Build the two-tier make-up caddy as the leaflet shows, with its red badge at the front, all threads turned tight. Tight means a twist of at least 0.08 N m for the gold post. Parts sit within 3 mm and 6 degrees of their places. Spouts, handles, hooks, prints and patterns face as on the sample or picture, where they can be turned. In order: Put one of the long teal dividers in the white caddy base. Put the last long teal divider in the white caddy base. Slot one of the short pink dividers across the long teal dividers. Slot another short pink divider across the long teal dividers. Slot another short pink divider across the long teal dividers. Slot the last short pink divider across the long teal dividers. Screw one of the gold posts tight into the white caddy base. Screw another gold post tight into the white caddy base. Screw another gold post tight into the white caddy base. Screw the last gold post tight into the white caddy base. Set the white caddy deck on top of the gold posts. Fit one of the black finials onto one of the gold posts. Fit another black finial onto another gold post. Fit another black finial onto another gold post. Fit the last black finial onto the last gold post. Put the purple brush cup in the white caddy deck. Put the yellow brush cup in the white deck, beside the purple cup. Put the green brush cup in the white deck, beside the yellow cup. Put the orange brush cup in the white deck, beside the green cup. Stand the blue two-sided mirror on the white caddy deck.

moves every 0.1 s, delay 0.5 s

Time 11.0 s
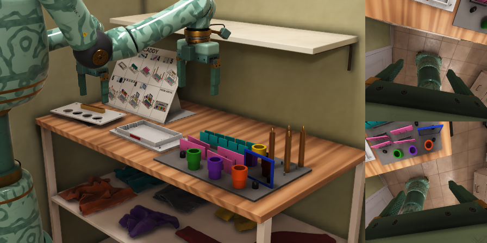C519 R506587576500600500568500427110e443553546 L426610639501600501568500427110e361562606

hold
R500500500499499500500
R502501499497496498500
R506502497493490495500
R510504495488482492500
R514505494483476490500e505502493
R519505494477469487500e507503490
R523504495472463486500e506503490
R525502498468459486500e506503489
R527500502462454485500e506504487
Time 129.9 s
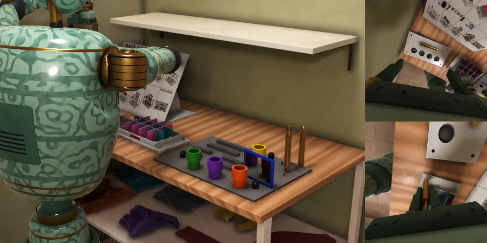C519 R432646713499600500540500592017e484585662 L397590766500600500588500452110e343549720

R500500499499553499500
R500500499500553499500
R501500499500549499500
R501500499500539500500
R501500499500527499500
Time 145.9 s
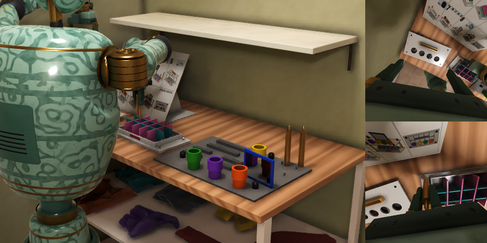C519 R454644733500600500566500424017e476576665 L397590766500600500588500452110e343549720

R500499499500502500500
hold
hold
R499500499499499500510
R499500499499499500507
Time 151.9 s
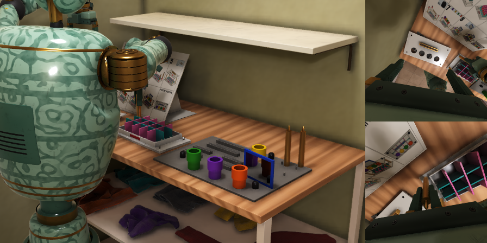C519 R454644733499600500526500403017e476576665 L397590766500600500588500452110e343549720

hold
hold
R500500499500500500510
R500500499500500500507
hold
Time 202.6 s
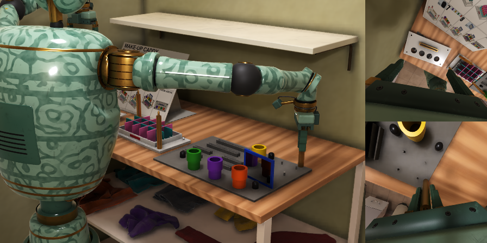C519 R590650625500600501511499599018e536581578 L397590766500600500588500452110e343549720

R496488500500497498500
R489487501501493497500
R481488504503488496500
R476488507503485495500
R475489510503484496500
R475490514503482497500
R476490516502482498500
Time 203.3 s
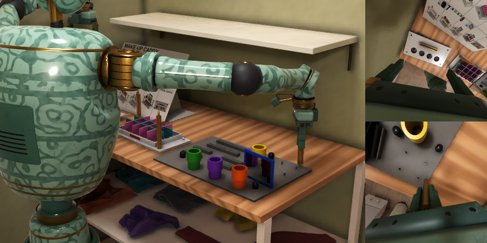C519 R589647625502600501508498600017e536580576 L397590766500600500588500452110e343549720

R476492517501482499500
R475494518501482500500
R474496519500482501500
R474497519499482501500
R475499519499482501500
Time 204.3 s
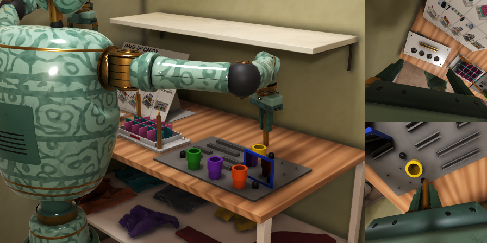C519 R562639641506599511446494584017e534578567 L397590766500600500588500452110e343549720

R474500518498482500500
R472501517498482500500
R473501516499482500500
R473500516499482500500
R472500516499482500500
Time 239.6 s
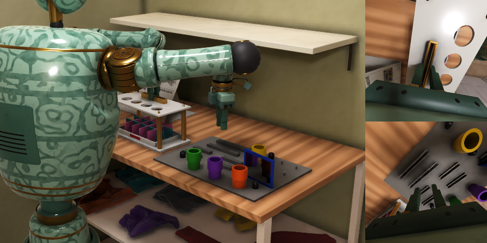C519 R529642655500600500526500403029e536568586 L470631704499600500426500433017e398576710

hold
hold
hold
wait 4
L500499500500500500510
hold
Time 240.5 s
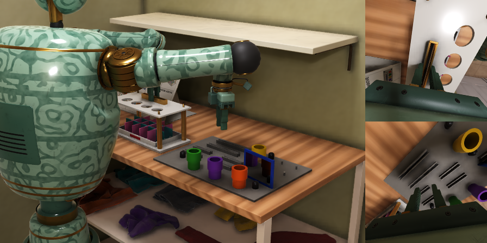C519 R529642655500600500526500403029e536568586 L470632704500600500426500433017e398576710

hold
L499500499
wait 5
L499500500
hold
hold
R501500499 L500498499
R507501498 L500492499
R515503497500500500507 L498485501
R525505495 L492482508
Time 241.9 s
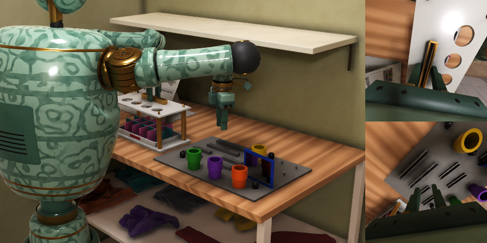C519 R529642655500600500526500403029e536568586 L470632704500600500426500433027e398576710

R533507493500501499500 L485481515
R539508492501501499500 L475484525
R543509491 L467487533499500500500
R544509489 L463490537
R543510487500501499500 L461492538
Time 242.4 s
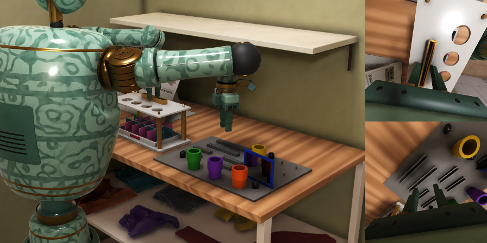C519 R534643654499600500526500403036e536569585 L469628704500600500426500433027e397575711

R536510485 L461494537
R529509483 L461494536
R521506485501501500500 L460494536
R513504489 L460494536
R506502494 L460494536
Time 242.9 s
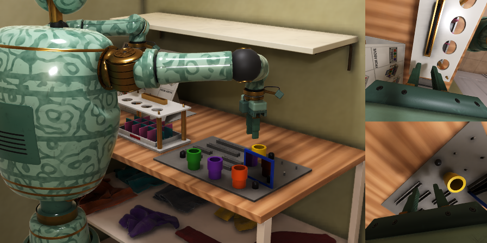C519 R557648649500600501525501403036e536572582 L453621721500600500426500433027e383571718

L460494535
L460493535
L460493535
L462494533
L466495528
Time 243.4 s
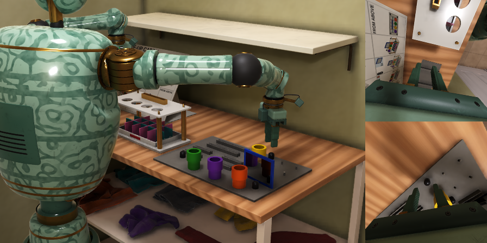C519 R569652641500600502523502403036e536575580 L432617742500600500426500433027e364571724

L474496521
L483497513
L491498507
hold
hold
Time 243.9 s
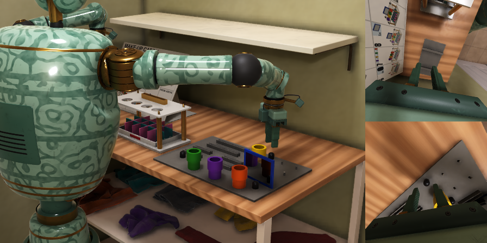C519 R569652641500600502524501403036e536575580 L411614761500600499426500433027e350571725

hold
hold
R500506499
R501512498500500501500
R501517498e501502507
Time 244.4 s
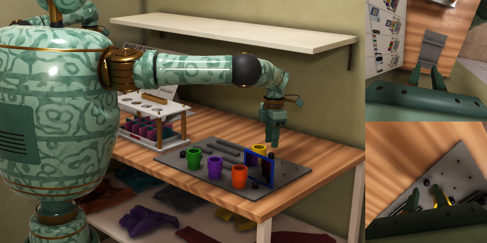C519 R569652641500600501524501403036e536575580 L404613766500600500426499433027e347571725

R500520499
R500517500
R499513500
R499506500
hold
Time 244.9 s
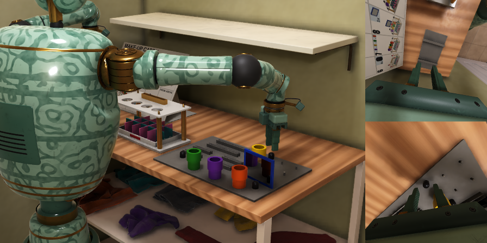C519 R570656641499600501523501403036e536576581 L405613766500600500426500433027e347571724

hold
R500499500500500500464
hold
hold
hold
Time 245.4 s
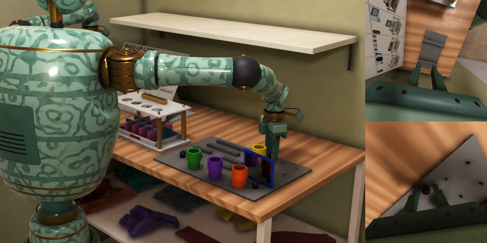C519 R569663641499600501523502403036e537578584 L405613766500600500426499433027e347571725

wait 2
R498492501
R495484503
R486482511
R475484520500500499500
R466485527500500498500
R462485530501500499500
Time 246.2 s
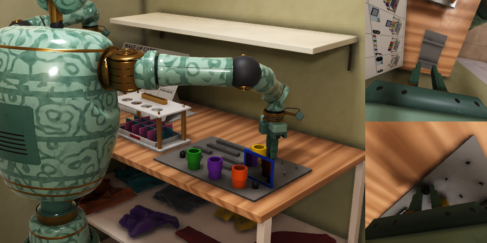C519 R569663641499600501523501403019e537577584 L405613766500600500426499433027e347571725

R460484531501500499500e500490519
R460484532501499498500e499487522
R461484532502499498500
R461483531502500498500
R461482532502500498500
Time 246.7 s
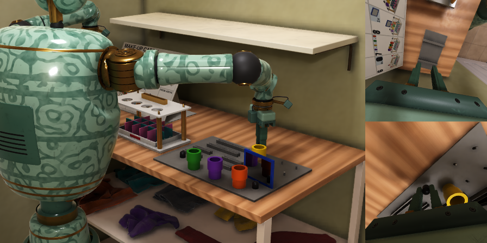C519 R559655650501600502523501403019e537574585 L405613766500600500426499433027e347571725

R461482533
R461482532501500499500
R461482532501500498500
R461483533
R462484533e481484539
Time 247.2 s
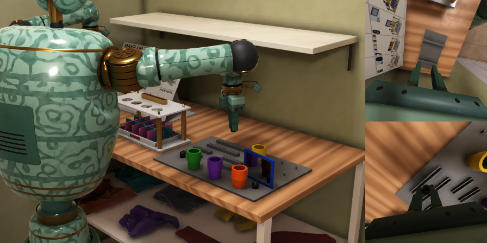C519 R538646667505600504524503403019e536568597 L405613766499600500426499433027e347571725

R462485534e478486539
R462485534
R462487533500500501500
R461487533
R459488533499500502500
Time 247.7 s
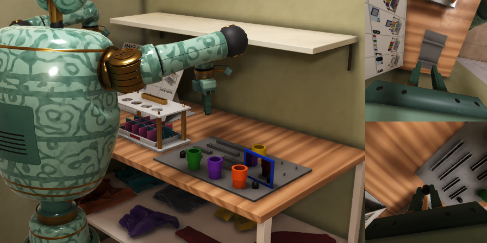C519 R517636686508600505524503403019e530561616 L405613766500600500426499433027e347571725

R459489532499501502500
R458490531499501502500
R456491529499501502500
R455492528499501503500
R455493526
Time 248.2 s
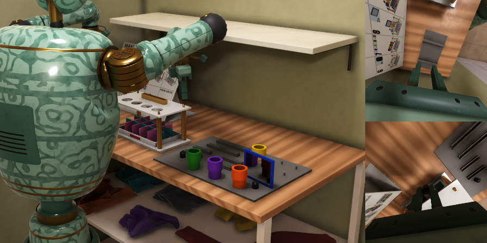C519 R496629705507600505524503403019e516556637 L405613766499600500426499433027e347571725

R458495523500501502500
R462496520500501502500
R472497515e470512512
R482499510500500501500e480515508
R492499505
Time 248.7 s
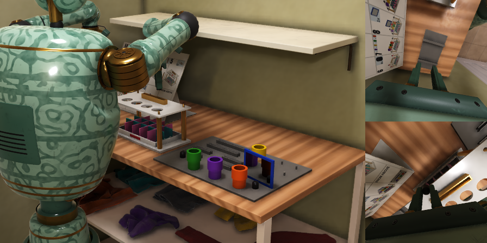C519 R472624722503600501522500402019e495557655 L405613766500600500426499433027e347571725

hold
hold
hold
hold
R500503499
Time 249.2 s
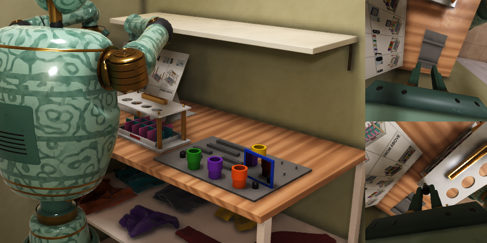C519 R454622733500600500521500402019e477563664 L404613766500600500426499433027e347571725

R500507498
R501509498501500500500
R501509499
R500508500
R499508499
R500507499
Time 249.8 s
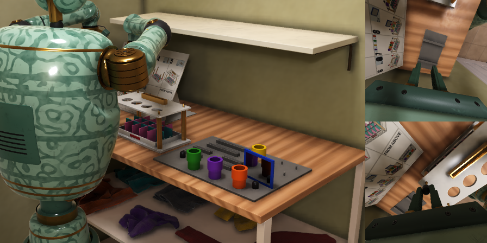C519 R454622733500600500521500402019e476564664 L405613766500600500426499433027e347571724

R500506499
R500505500
R500505500
R500507499
R501509499
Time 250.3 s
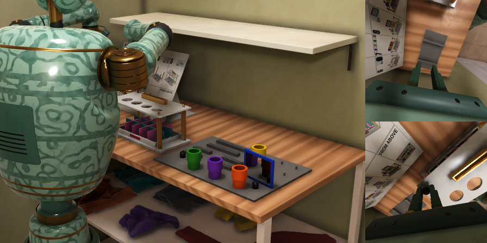C519 R454627733500600501521501402019e478566664 L405613766500600500426499433027e347571724

R501510499
R501509499
R500508499
hold
hold
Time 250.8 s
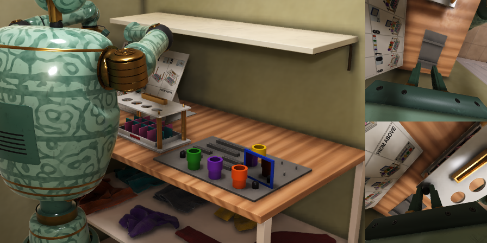C519 R454629733500600501521501402019e478568664 L404613766500600500426500433027e347571724

hold
R501503499
R501499499
hold
R500498499
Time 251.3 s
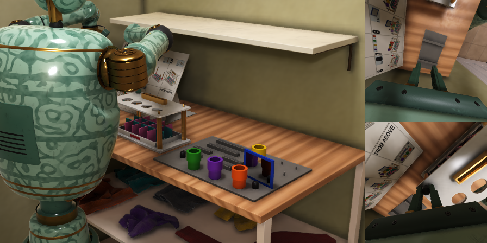C519 R454631733500600502521502402019e478568664 L404613766500600500426500433027e347571725

hold
hold
R500498499500500500512
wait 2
L500500499
R500500500
hold
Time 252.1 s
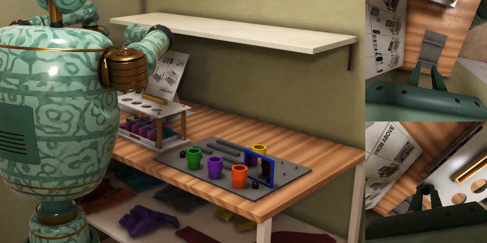C519 R454631733500600501521501402019e478568664 L405613766500600500426499433027e347571725

hold
R500491499
R501482498
R506479492500498500500
R512481484500497500505
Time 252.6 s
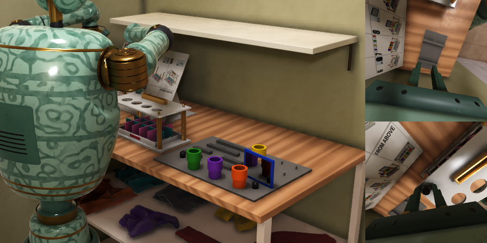C519 R454630733500600501521501402031e478568664 L405613766500600500426499433027e347571724

R520486472500495500500
R526493462500493500500
R528498457499493500500
R529500455499492500500e544489469
R528502454500492500500
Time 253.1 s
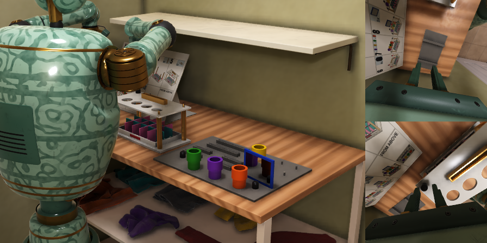C519 R455623730500600501523501403031e480565663 L404613766500600500426500433027e347571724

R528503453500492500500
R528503453499492500500
R527503454499493500500
R526502453499493500500
R525502452499492500500
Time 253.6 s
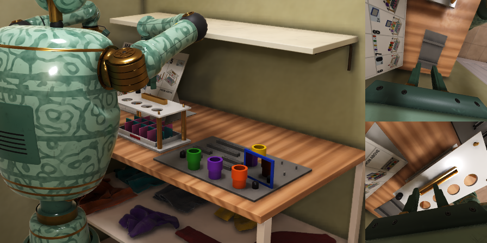C519 R469621709500600502536502407036e504557649 L405613766500600500426499433027e347571724

R524504452499492500500
R523509452499492500500
R520516454499492500500
R516525457499492500500
R511534462499493500500
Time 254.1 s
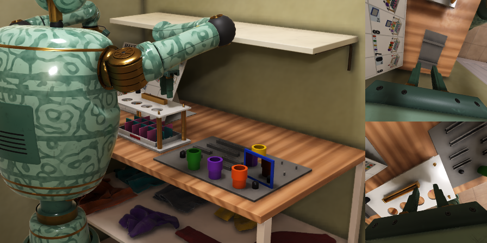C519 R484623684500600503549502413036e524556627 L405613766500600500426499433027e347571724

R507540467499493500500
R504540474499494500500
R502536479499495500500
R501527485499497500500
R501518489500498500500
